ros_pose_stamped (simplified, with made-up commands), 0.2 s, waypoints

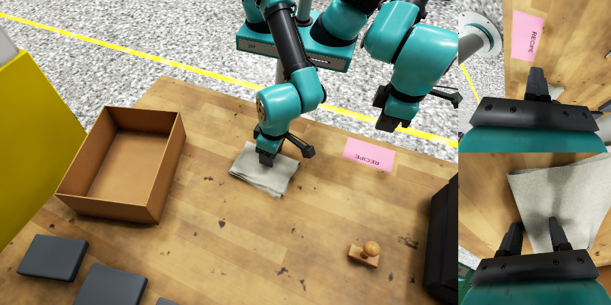R 715 103 15, 0 0 -100, 100 -10 0, 49. L 641 343 153, 0 0 -100, 100 1 0, 0. Camera 1165 209 671, -51 -27 -82, -39 92 -5
right_pose: {position: {x: 0.7151, y: 0.1030, z: 0.0150}, orientation: {x: 0.741, y: 0.671, z: -0.001, w: 0.000}}
right_gripper: {position: 0.0495}
left_pose: {position: {x: 0.6408, y: 0.3429, z: 0.1530}, orientation: {x: 0.705, y: 0.709, z: 0.002, w: 0.001}}
left_gripper: {position: 0.0000}

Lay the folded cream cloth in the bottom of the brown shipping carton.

right_pose: {position: {x: 0.7277, y: 0.1014, z: 0.0109}, orientation: {x: 0.735, y: 0.678, z: -0.003, w: -0.001}}
right_gripper: {position: 0.0256}
left_pose: {position: {x: 0.6413, y: 0.3428, z: 0.1529}, orientation: {x: 0.706, y: 0.708, z: 0.000, w: 0.003}}
left_gripper: {position: 0.0002}
